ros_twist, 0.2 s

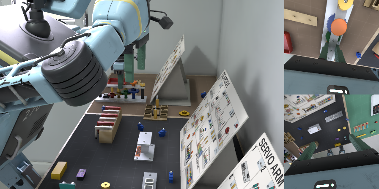R 430 -41 348, 0 0 -100, 0 -100 0, 110. L 186 594 77, 0 0 -100, 14 -99 0, 21. Base. Camera 650 -871 600, -22 91 -35, 97 24 0

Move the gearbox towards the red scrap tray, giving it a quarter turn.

right_twist: {linear: {x: 0.000, y: 0.000, z: 0.000}, angular: {x: 0.00, y: 0.00, z: 0.00}}
right_gripper: {position: 0.110}
left_twist: {linear: {x: -0.001, y: -0.002, z: -0.008}, angular: {x: 0.00, y: -0.01, z: 0.00}}
left_gripper: {position: 0.010}
cmd_vel: {linear: {x: 0.000, y: 0.000}, angular: {z: 0.00}}
